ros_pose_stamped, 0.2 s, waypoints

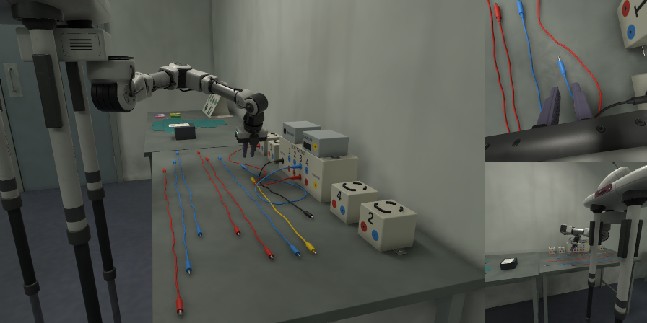R 690 121 896, -1 43 -90, 100 1 0, 20. Base. Camera 349 -1072 1239, 25 93 -29, 97 -26 -1
pose: {position: {x: 0.6895, y: 0.1208, z: 0.8959}, orientation: {x: -0.686, y: -0.694, z: -0.153, w: 0.158}}
gripper: {position: 0.0202}
base: {forward: 0.0000, left: 0.0000, turn_left: 0.000}

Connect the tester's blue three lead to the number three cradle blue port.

pose: {position: {x: 0.6841, y: 0.1579, z: 0.8880}, orientation: {x: -0.701, y: -0.678, z: -0.158, w: 0.155}}
